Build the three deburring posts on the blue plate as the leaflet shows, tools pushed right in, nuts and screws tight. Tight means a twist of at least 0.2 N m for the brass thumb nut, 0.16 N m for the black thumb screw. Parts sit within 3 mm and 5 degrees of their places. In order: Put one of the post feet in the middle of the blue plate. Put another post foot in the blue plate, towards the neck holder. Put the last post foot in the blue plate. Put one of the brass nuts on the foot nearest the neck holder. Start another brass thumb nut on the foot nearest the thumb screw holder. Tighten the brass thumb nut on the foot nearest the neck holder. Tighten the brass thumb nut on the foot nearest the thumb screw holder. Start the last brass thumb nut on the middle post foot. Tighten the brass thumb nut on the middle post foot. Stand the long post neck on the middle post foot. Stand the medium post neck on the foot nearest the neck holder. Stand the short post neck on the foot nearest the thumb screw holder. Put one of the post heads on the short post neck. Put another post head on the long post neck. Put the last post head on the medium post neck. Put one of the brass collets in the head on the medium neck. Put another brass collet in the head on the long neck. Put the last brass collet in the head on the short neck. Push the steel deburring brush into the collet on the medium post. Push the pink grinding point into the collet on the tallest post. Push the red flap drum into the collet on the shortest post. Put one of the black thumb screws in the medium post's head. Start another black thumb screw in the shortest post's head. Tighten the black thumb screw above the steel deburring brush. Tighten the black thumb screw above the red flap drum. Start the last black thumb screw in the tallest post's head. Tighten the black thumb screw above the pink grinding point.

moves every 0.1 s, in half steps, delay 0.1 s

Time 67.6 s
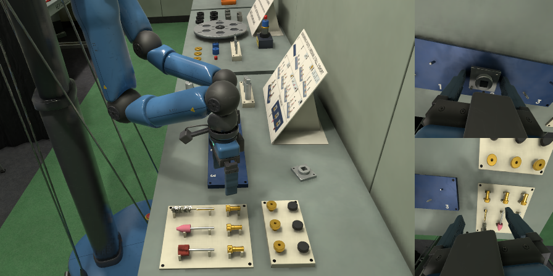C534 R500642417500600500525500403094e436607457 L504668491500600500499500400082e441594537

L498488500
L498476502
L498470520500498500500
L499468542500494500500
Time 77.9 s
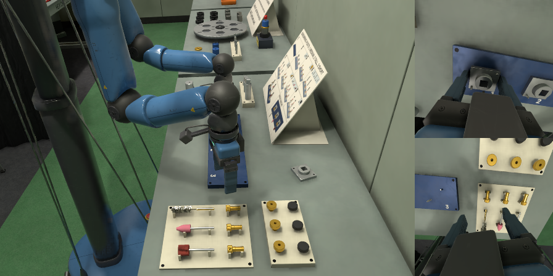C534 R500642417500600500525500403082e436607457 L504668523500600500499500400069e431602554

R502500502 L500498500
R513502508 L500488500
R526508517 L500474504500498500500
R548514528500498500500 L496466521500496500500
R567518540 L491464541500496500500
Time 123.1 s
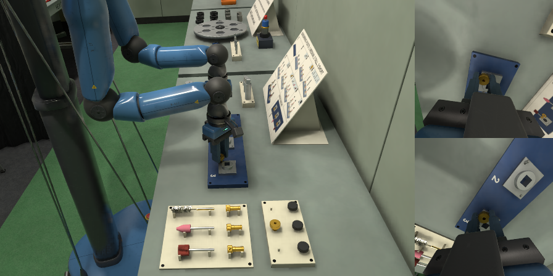C534 R498662464500600500571500571025e419607460 L499662529500600500600500504023e425604557

R500500500500572500500 L500500500500574500500
R500500500500604498500 L500500500500606498500
R500500500500614498500 L500500500500616498500
R500500500500616500500 L500500500500618500500
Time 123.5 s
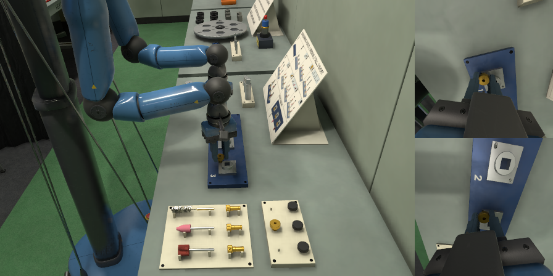C534 R498662464500600500600500509025e418606460 L499662529500600500579500438023e425604557

R500500500500616500500 L500500500500618500500
R500500500500614500500 L500500500500616500500
R500500500500614500500 L500500500500616500500
R500500500500616500500 L500500500500618500500
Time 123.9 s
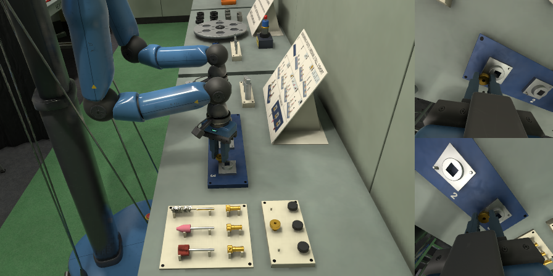C534 R498662464500600500571500429025e419606460 L499662529500600500501500400023e425604557

R500500500500614500500 L500500500500618500500
R500500500500614500500 L500500500500618500500
R500500500500616500500 L500500500498618500500
R500500500500616500500 L500500500498616500500
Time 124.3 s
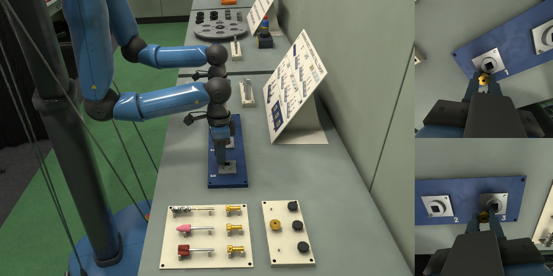C534 R498662464500600500491500400025e419607460 L499662529500600500422500437023e425604557

R500500500500614500500 L500500500500616500500
R500500500500614500500 L500500500500618500500
R500500500500616500500 L500500500500618500500
R500500500500616500500 L500500500500618500500
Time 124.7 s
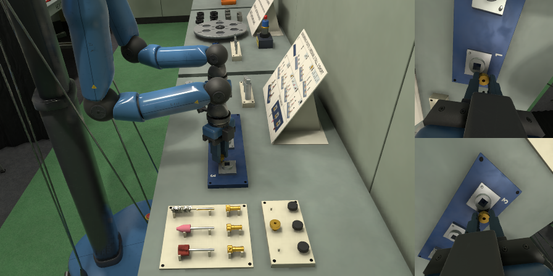C534 R498662464500600500418500443025e419607460 L499662529500600500402500521023e425604557

R500500500500614500500 L500500500500618500500
R500500500500614500500 L500500500500618500500
R500500500500616500500 L500500500500618500500
R500500500500616500500 L500500500500618500500
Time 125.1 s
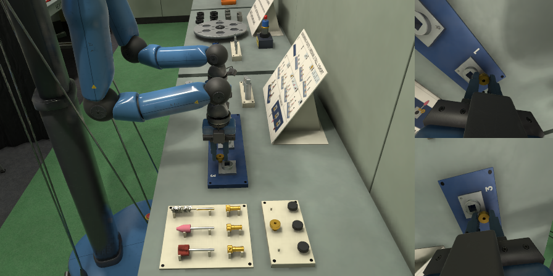C534 R498662464500600500404500527025e419606460 L499662529500600500455500589023e425604557

R500500500500614500500 L500500500500616500500
R500500500500614500500 L500500500500590500500
R500500500500616500500 L500500500500544500500
R500500500500590500500
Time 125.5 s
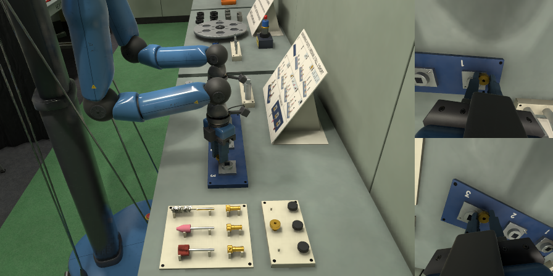C534 R498662464500600500459500591025e418606460 L499662529500600500517500598023e425604557

R500500500500542500500
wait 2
R500500500500500500510 L500500500500500500510
R500500500500500500507 L500500500500500500508
hold
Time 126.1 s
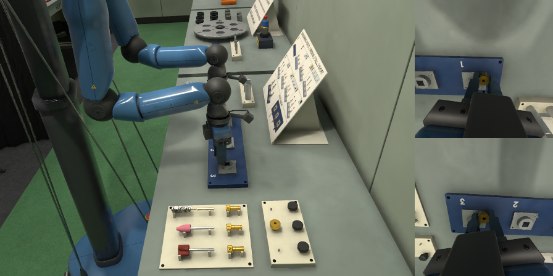C534 R498662464500600500477500597025e418606460 L499662529500600500518500598023e425604557

hold
hold
hold
R500498500500492500500 L500500500500492500500
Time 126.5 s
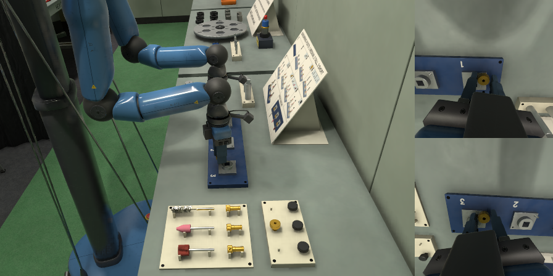C534 R498662464500600500477500597032e418606460 L499662529500600500518500598031e425604557

R500498500500450500500 L500500500500450500500
R500500500500408500500 L500500500500406500500
R500500500500390500500 L500498500500386500500
R500500500500386500500 L500498500500382500500
